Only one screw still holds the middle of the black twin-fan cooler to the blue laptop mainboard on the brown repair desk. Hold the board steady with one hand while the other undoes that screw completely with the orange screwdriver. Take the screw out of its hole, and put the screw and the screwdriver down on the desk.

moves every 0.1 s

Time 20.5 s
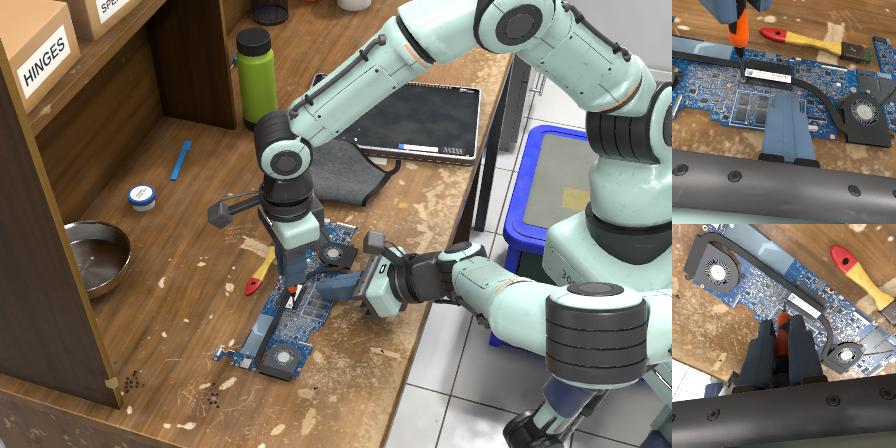C544 R480709442500600500457500590015e541609452 L490725449419550531536500593000e556654372

R500510501500497500500
R500511501500478500500
R500511501501455500500
R500511501501436500500
R500511501501426500500
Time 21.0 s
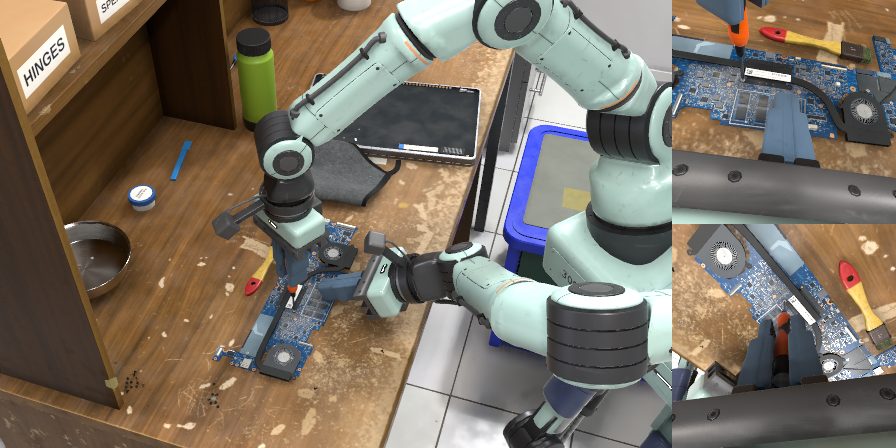C544 R480709442500600500429500570015e541609454 L490725449419550531536500593000e556654372

R500511501500423499500
R499511501500422499500
R499511501500422499500
R499511501500422500500
R500510501500422500500
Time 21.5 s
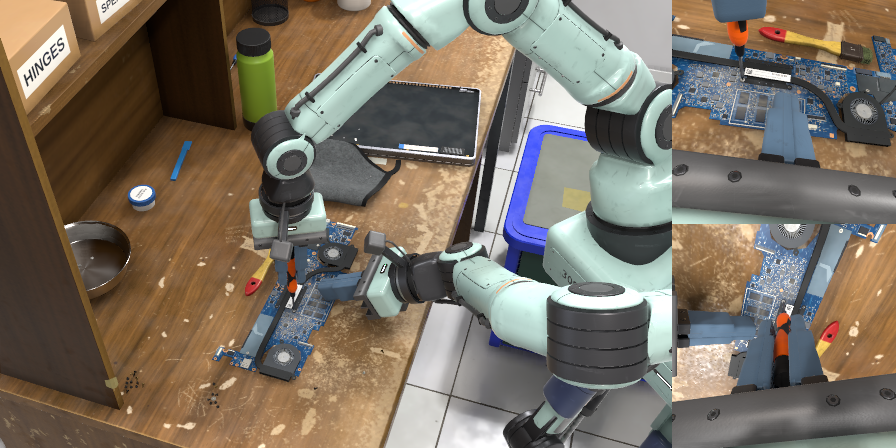C544 R479709442500600500403500476015e539609462 L490725449419550531536500593000e556654372

R500510502500422500500
R500510502500422500500
R500510502501422500500
R500510501501422500500
R500510501501422500500
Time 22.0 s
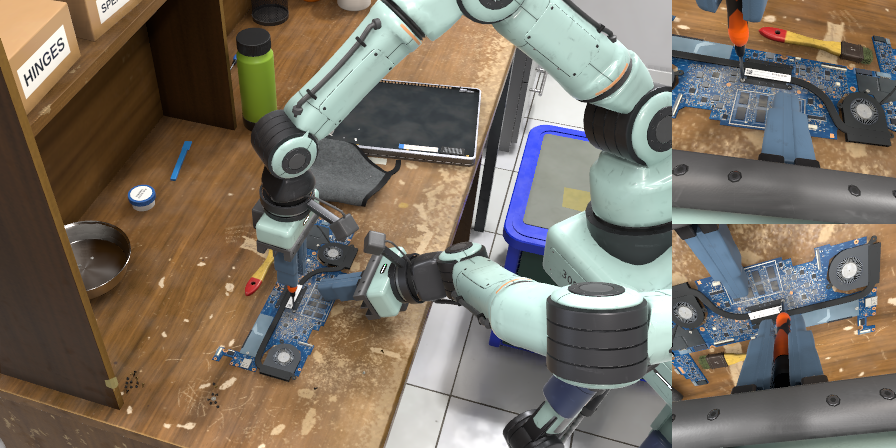C544 R480709442499600500469499405015e537610468 L490725449419550531536500593000e556654372

R500510501501422499500
R499510501501422499500
R499510501500422499500
R500510501500422499500
R500510502500421500500
